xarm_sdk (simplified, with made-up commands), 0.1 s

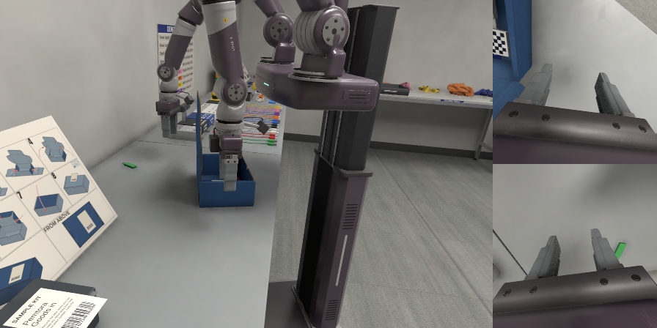R 427 -259 116, -2 2 -100, 39 92 1, 49. L 273 230 136, -1 0 -100, -3 100 0, 67. Base. Camera 385 994 478, -19 -91 -36, -98 18 6
right.set_servo_cartesian([427.1, -258.5, 116.4, 179.6, -1.2, 157.2])
right.set_gripper_position(442)
left.set_servo_cartesian([272.9, 229.9, 136.2, -179.9, -0.4, -178.4])
left.set_gripper_position(602)
base.move(0.0, 0.0, 0.0)

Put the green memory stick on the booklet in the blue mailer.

right.set_servo_cartesian([472.2, -242.0, 108.4, 179.3, -0.9, 150.7])
left.set_servo_cartesian([272.7, 229.8, 136.3, -179.9, -0.4, -178.4])
base.move(0.2, -0.1, 0.0)
